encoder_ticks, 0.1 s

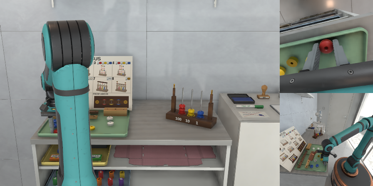R joints -38 -9 128 0 61 22, 423 280 26, -1 0 -100, -26 96 0, 28. Camera -659 -412 599, 91 27 -31, 28 -96 0
1620,1948,3499,2049,2747,2302,28

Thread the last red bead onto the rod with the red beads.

1653,1927,3467,2048,2796,2280,0
